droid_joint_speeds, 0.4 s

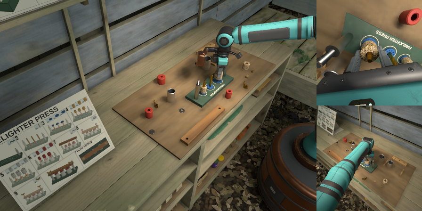R joints -4 7 102 0 71 -17, 712 44 83, 0 0 -100, -35 94 0, 43. Camera 513 1213 960, 31 -64 -70, -90 -44 0

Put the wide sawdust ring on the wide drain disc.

[0.00, 0.01, 0.02, 0.00, -0.03, 0.00, 0.69]
